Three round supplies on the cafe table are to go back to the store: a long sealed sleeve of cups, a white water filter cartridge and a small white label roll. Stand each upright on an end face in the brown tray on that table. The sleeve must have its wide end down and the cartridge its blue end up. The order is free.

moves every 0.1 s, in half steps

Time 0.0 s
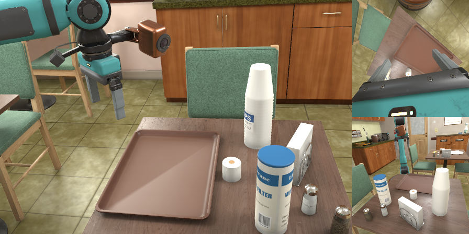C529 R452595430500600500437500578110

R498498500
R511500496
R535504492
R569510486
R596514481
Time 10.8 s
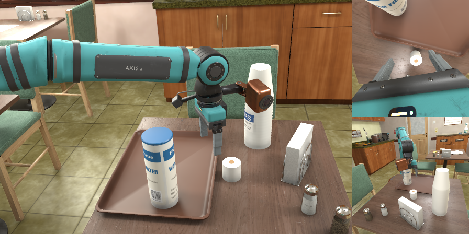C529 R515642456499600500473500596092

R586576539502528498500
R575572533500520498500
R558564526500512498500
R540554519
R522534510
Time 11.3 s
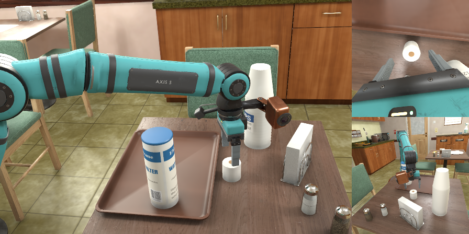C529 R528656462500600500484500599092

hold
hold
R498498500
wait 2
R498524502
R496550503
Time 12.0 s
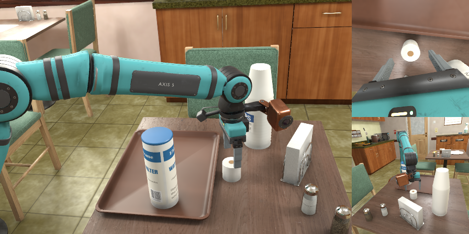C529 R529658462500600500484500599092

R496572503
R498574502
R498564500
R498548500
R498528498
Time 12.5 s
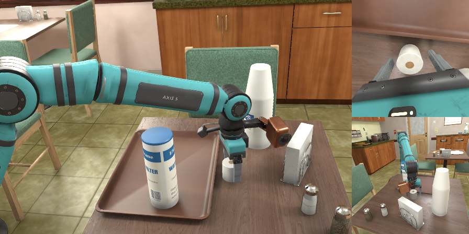C529 R529671462500600500484500599092

hold
R498502500
R498498500500500500461
hold
hold
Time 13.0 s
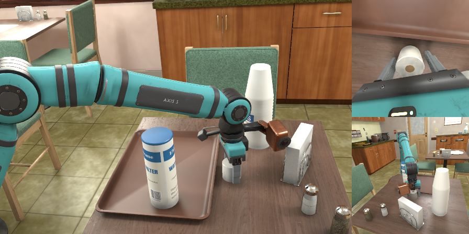C529 R529674462500600500484500599074

hold
R498494500
R498476500
R496454501
R496434501
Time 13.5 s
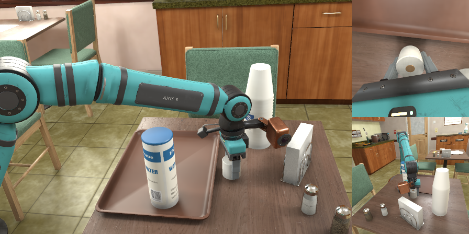C529 R529671462500600500484500599054

R496430501
R498448500
R498470500
hold
hold
hold
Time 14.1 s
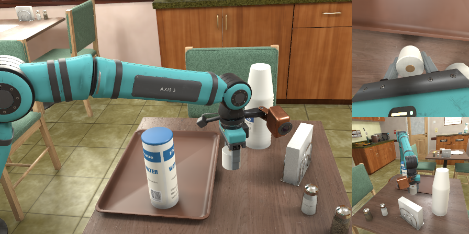C529 R529663462500600500484500599054

R480496512
R460496526
R434496542
R416498554
R402504564
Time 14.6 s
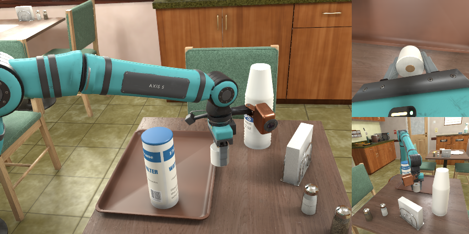C529 R521663468500600500484500599054

R394508568
R402518564
R416528554
R442536537
R463540523
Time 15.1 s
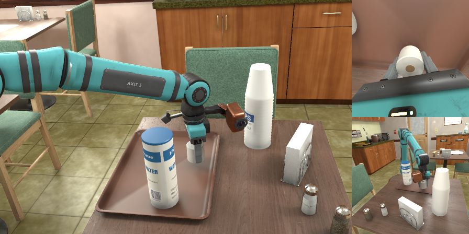C529 R502669480501600500485500599054

R482536511
R493526505
hold
R498504500
hold
hold
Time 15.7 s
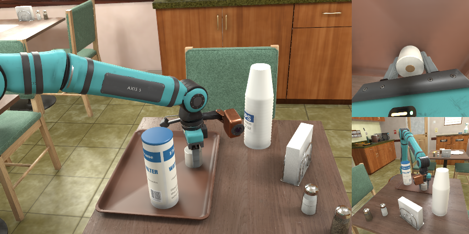C529 R501673481500600500484500599054

R498496498500500500537
hold
R498494500
R498494500
R498492500
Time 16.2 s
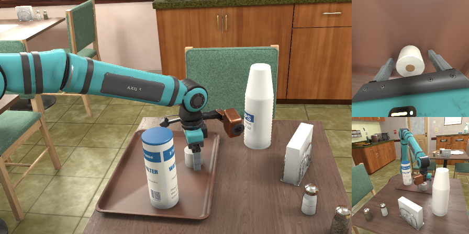C529 R501673481500600500484500599091

R498490500
R498474500
R498456500
R505426503
R514402508502500498519
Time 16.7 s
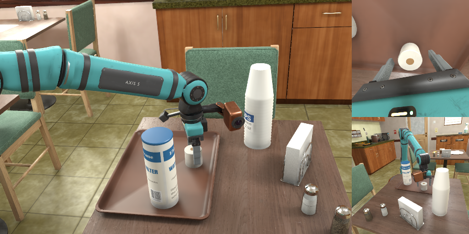C529 R502665481500600500484500599091

R533386516501500494500
R549382524502500489500
R565386533501500486500
R574390537503500483500
R578392539503500481500
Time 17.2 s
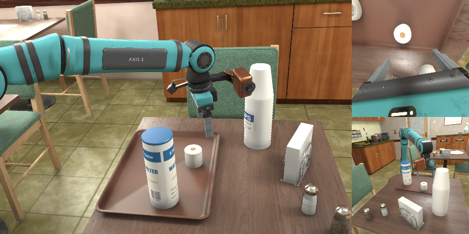C529 R513643487508600501484500599110

R580394540503500481500
R580394540503500481500
R583396542503500481500
R585398542503500481500
R587398543503502481500
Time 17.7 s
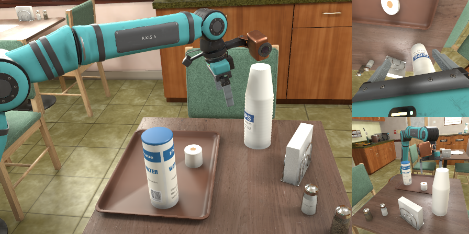C529 R530622495520598503484500599110

R589400543503502481500
R589404543503500483500
R585412542501500486500
R578422539502500489500
R567444533
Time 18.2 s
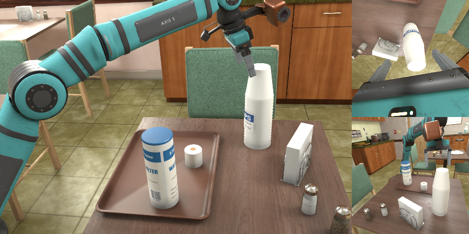C529 R547604504530595504485500599110

R555466525
R535484514
hold
hold
hold
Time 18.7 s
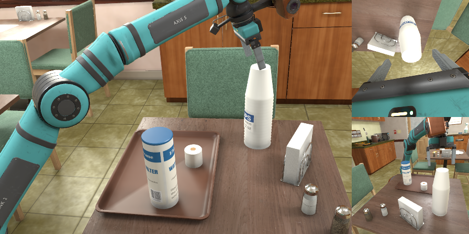C529 R553601506531595505485500599110

hold
R498498500
R502508502
R509526504
R517550505
R521568506
R523574506
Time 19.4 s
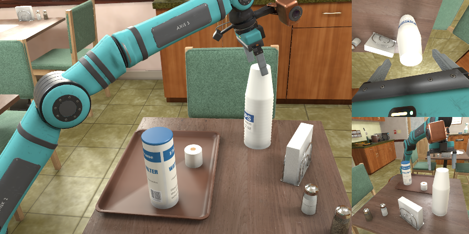C529 R556608507530595505485500599110

R521568504
R517558503
R511544502
R506528501
hold
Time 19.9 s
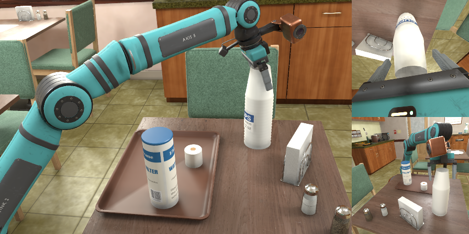C529 R560620508530595505485500599110

R500504500
hold
R498498500500500500460
R496496501500500500460
R496496501500500500464
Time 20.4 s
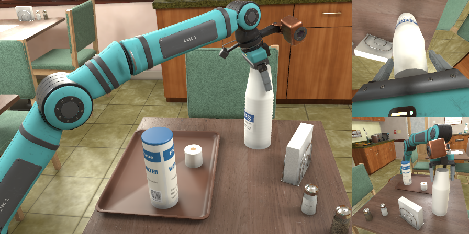C529 R560621508530595505485500599082

hold
hold
R498496500500500500494
R498484500
R498464500
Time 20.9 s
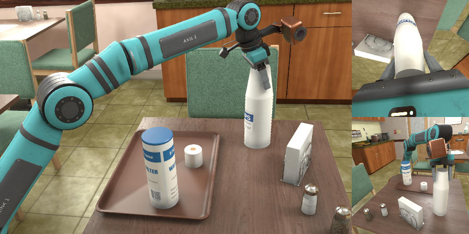C529 R560621508530595505485500599068

R496442501
R496432499
R496438499500500498508
R496458499
hold
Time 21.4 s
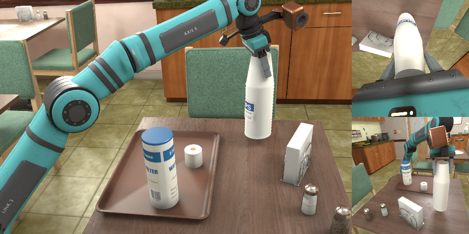C529 R560610508531595505485500599069

hold
hold
hold
hold
R479496508
R458496516
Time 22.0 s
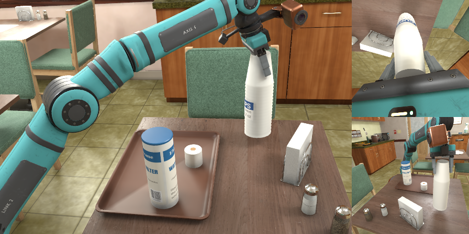C529 R559610508531595505485500599069

R431494525
R412490528
R392492532
R376494535
R366494532
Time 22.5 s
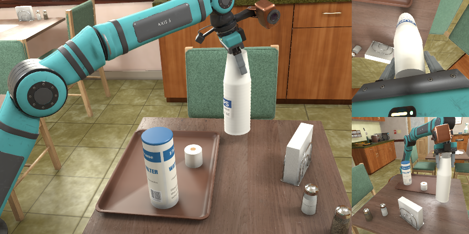C529 R540609514531595505485500599069

R357494528
R355494518
R353494508
R353494496
R355494486
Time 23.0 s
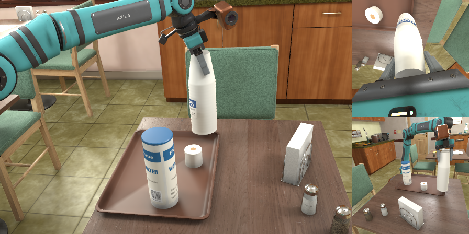C529 R514609517532595505485500599069

R357496473
R363496464
R374502456
R390510455
R412524461
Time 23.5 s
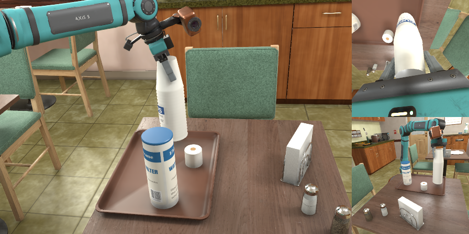C529 R486610509531595505485500599069

R433536469
R458542481
R476542488
R489534494
R493524497
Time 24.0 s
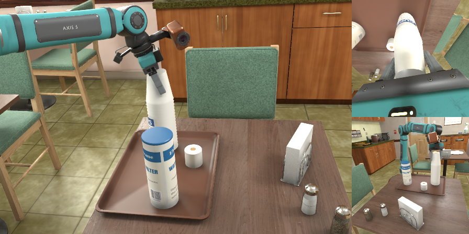C529 R479619506531595504485500599069

hold
R498504498
hold
hold
R500498498500500502540
hold
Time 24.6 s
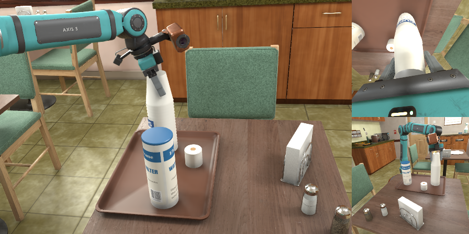C529 R479620506531595505485500599070

R500496498
R498494498
R498492498
R498490498
R491478497
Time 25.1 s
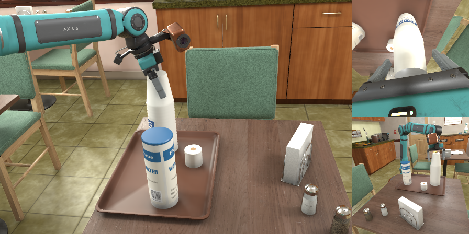C529 R479619506530595505485500599109

R485460497
R475432496
R469410495
R466398494
R466400494
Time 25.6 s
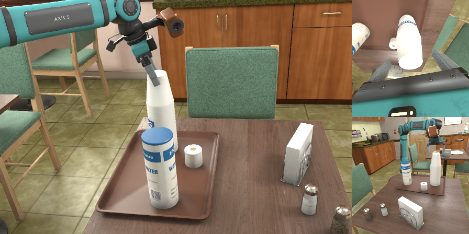C529 R474606506530595505485500599109

R470410493
R475426494
R483452497
R491474497
hold
